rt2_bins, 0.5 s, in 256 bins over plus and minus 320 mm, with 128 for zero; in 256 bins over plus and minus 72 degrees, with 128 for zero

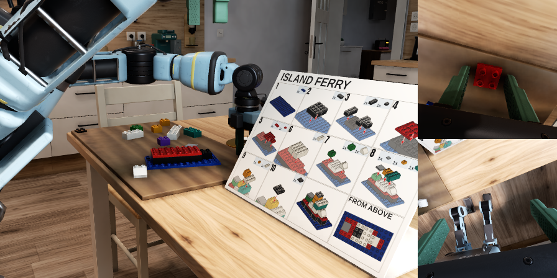R 419 -199 371, 0 0 -100, 0 -100 0, 110. L 666 150 27, 0 -1 -100, 21 -98 1, 46. Base. Camera 190 -823 341, 34 91 -25, 94 -35 0

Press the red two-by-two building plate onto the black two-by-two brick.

0 128 128 128 128 128 128 0 128 128 128 128 128 128 210 128 128 128
